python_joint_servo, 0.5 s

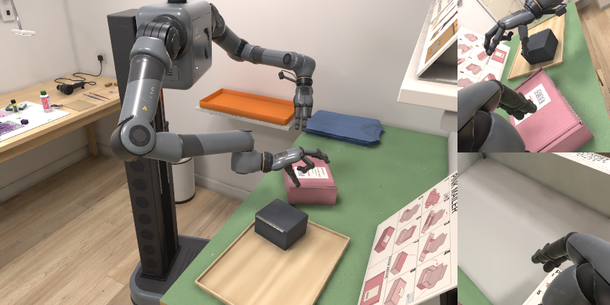R joints -3 53 -40 119 115 36 -78, 522 -172 166, 76 13 -64, 62 17 77, 96, tips 17 -13 122, 29 106 124, 6 107 125, -13 40 67. L joints 17 56 -31 119 78 -66 -38, 470 157 193, 1 1 -100, -17 99 1, 96, tips 17 13 122, 29 -102 125, 6 -107 125, -13 -40 67. Torso joints 807. Base. Camera 461 -1123 741, -18 86 -49, 98 21 1
right.servo_j([-0.061, 0.929, -0.700, 2.083, 2.008, 0.623, -1.358])
right.gripper.move(0.096)
right.move_thumb(0.017, -0.013, 0.122)
right.move_index(0.029, 0.106, 0.124)
right.move_middle(0.006, 0.107, 0.125)
right.move_ring(-0.013, 0.040, 0.067)
left.servo_j([0.294, 0.975, -0.537, 2.068, 1.363, -1.148, -0.670])
left.gripper.move(0.096)
left.move_thumb(0.017, 0.013, 0.122)
left.move_index(0.029, -0.102, 0.125)
left.move_middle(0.006, -0.107, 0.125)
left.move_ring(-0.013, -0.040, 0.067)
torso.move(0.807)
base.move(0.000, 0.000, 0.000)

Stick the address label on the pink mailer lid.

finish()
